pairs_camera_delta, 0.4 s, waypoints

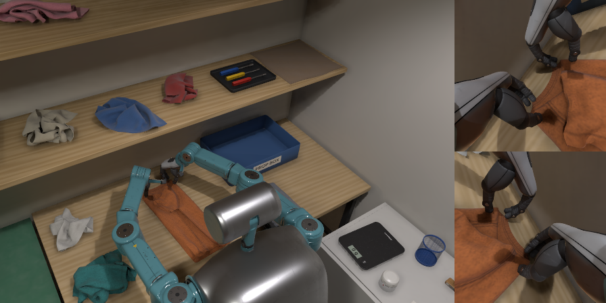R -252 125 1812, -4 75 65, -87 -34 34, 27, tips 15 26 124, 21 67 126, 4 68 125. L -349 170 1752, -5 76 65, 26 64 -73, 27, tips 15 -26 124, 21 -68 125, 4 -68 125. Base. Camera 1311, 4 -76 -65

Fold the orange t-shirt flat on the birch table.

R: position x=+0 y=+9 z=+6 rotation rx=+0.1 ry=+0.0 rz=+0.0 grip=+1 thumb thumb_x=+0 thumb_y=+0 thumb_z=+0 index index_x=+0 index_y=+0 index_z=+0 middle middle_x=-1 middle_y=+1 middle_z=+0 | L: position x=+1 y=+10 z=+7 rotation rx=+0.0 ry=+0.0 rz=-0.1 grip=-1 thumb thumb_x=+0 thumb_y=+0 thumb_z=+0 index index_x=+0 index_y=-1 index_z=+0 middle middle_x=+0 middle_y=+0 middle_z=+0 | base forward=+0 left=+0 turn_left=+0.0
